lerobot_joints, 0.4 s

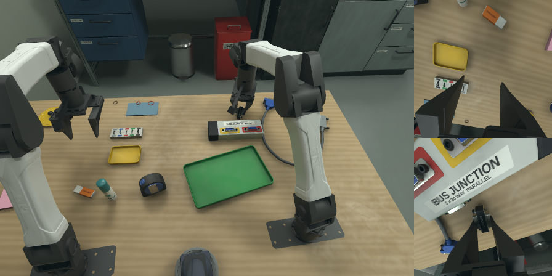R joints 9 45 65 63 95 32, 504 -226 19, 14 -8 -99, 41 91 -1, 29. L joints 1 30 72 84 89 -4, 397 296 102, -10 -2 -99, 7 100 -3, 75. Camera -86 -11 639, 61 -9 -79, -15 -99 0
{"right_j1.pos": 8.6, "right_j2.pos": 44.8, "right_j3.pos": 64.7, "right_j4.pos": 63.4, "right_j5.pos": 95.4, "right_j6.pos": 32.3, "right_grip.pos": 39, "left_j1.pos": 0.6, "left_j2.pos": 30.4, "left_j3.pos": 71.6, "left_j4.pos": 84.0, "left_j5.pos": 88.8, "left_j6.pos": -3.8, "left_grip.pos": 100}

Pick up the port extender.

{"right_j1.pos": 10.6, "right_j2.pos": 44.5, "right_j3.pos": 51.2, "right_j4.pos": 76.8, "right_j5.pos": 96.0, "right_j6.pos": 34.5, "right_grip.pos": 26, "left_j1.pos": 0.6, "left_j2.pos": 30.4, "left_j3.pos": 71.6, "left_j4.pos": 84.0, "left_j5.pos": 88.8, "left_j6.pos": -3.8, "left_grip.pos": 100}
